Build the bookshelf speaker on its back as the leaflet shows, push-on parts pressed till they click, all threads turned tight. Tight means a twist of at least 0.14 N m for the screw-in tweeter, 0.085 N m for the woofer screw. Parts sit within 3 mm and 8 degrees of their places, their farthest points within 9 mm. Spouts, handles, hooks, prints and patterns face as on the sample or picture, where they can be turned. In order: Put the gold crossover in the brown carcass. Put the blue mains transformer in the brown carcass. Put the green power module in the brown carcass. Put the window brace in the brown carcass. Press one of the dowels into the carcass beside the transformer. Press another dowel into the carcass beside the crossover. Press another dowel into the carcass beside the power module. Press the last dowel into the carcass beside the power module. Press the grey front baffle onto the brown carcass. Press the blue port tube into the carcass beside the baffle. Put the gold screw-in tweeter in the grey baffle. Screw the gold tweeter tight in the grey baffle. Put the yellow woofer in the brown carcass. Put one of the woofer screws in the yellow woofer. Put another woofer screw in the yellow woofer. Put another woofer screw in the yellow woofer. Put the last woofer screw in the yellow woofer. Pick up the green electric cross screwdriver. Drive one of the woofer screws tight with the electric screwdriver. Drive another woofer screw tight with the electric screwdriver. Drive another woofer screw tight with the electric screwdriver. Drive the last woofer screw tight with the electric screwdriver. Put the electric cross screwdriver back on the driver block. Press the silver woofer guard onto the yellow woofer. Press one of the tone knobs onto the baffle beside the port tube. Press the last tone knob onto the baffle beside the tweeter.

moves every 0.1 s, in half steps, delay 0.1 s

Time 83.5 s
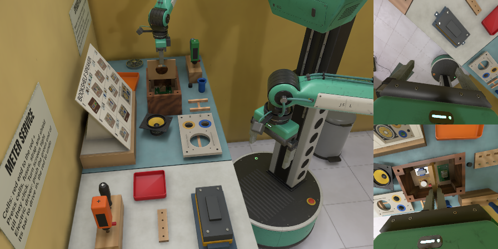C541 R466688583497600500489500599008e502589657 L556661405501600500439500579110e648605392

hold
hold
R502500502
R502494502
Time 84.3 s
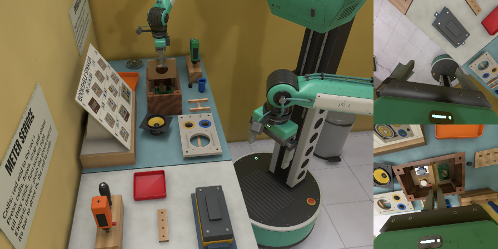C541 R466688583500600500489500599008e502589657 L555661405501600500439500579110e648605392

R504506501
R502508502
R502506500
hold
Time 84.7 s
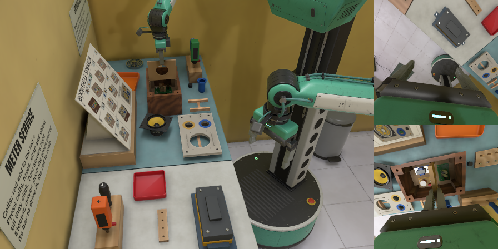C541 R466689583500600500489500599008e502590656 L555661405501600500439500579110e648605392

hold
R502496502
R502498502
R502504500
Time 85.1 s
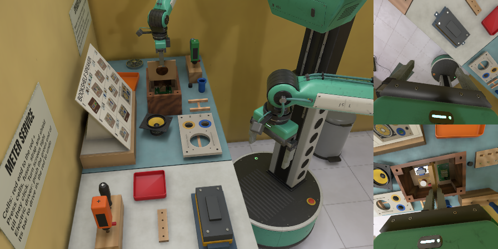C541 R466690583500600500488500599008e502590656 L555661405501600500439500579110e648605392

R502512498
R502516500
R502514502
R502510502
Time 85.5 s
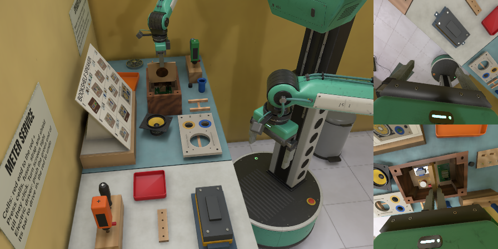C541 R466693583500600500488500599008e502592656 L555661405501600500439500579110e648605392

R502506500
R502508502
R502508502
R502504502
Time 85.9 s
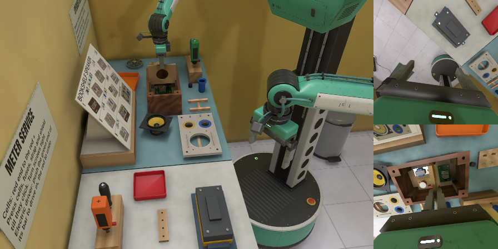C541 R466695583500600500488500599008e502594655 L555661405501600500439500579110e648605392

hold
hold
R502516502
R502538500
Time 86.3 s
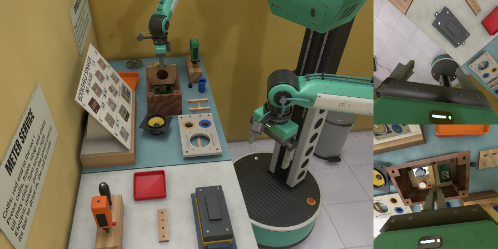C541 R466696583500600500488500599008e502594655 L555661405501600500439500579110e648605392

R502556500
R500564500
R502558500
R504544501
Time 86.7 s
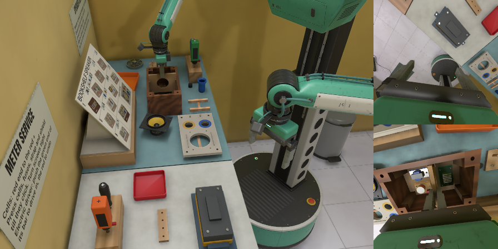C541 R465709583500600500488500599008e502602652 L555661405501600500439500579110e648605392

R504530501
R502518500
R502508500
hold
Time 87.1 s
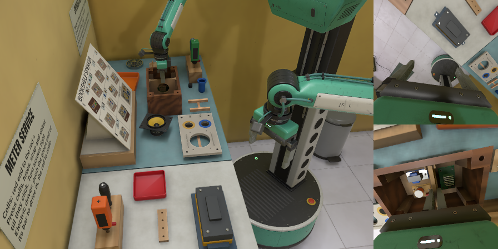C541 R466715583500600500488500599008e503608650 L556661405501600500439500579110e648605392

hold
R500498502
hold
hold
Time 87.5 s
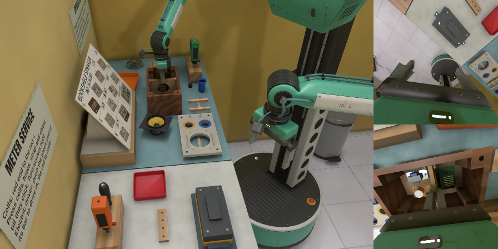C541 R465715583500600500488500599008e503608650 L555661405501600500439500579110e648605392

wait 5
R502498500500500500512
hold
hold
R502498502
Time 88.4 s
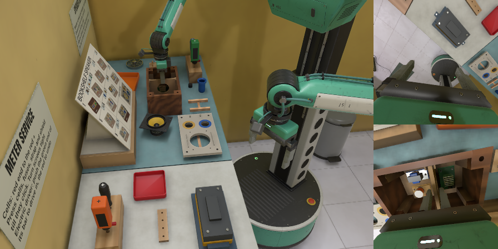C541 R465715583500600500488500599020e503608650 L555661405501600500439500579110e648605392

hold
R502490502
R502476500
R501458504500510500500
R499444515500528500508
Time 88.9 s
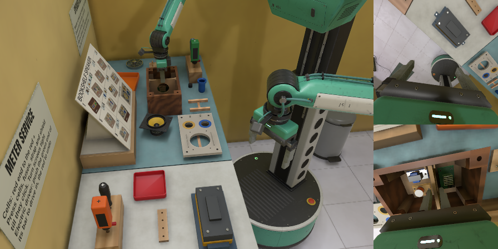C541 R465713583500600500488500599020e503606651 L555661405501600500439500579110e648605392

R494450536500542500500
R487466562500552500500
R481484582500562500500
R477502597500568500500
